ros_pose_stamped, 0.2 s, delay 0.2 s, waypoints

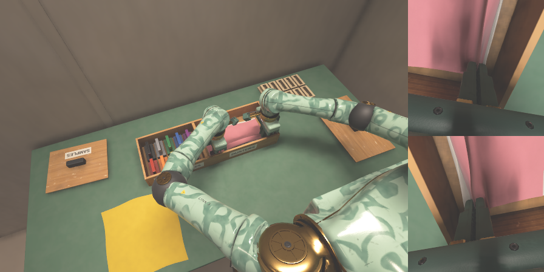R 501 -19 46, 1 -1 -100, 100 -1 1, 3. L 503 195 43, -1 1 -100, -100 2 1, 2. Base. Camera 72 373 870, 52 -16 -84, -35 -93 -4
right_pose: {position: {x: 0.5010, y: -0.0191, z: 0.0461}, orientation: {x: 0.712, y: 0.702, z: -0.002, w: 0.008}}
right_gripper: {position: 0.0025}
left_pose: {position: {x: 0.5033, y: 0.1950, z: 0.0432}, orientation: {x: 0.699, y: -0.715, z: -0.005, w: 0.001}}
left_gripper: {position: 0.0024}
base: {forward: 0.0000, left: 0.0000, turn_left: 0.000}

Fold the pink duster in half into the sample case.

right_pose: {position: {x: 0.5010, y: -0.0191, z: 0.0441}, orientation: {x: 0.713, y: 0.702, z: -0.003, w: 0.006}}
right_gripper: {position: 0.0024}
left_pose: {position: {x: 0.5035, y: 0.1956, z: 0.0421}, orientation: {x: 0.699, y: -0.715, z: -0.002, w: -0.004}}
left_gripper: {position: 0.0000}
base: {forward: 0.0000, left: 0.0000, turn_left: -0.001}
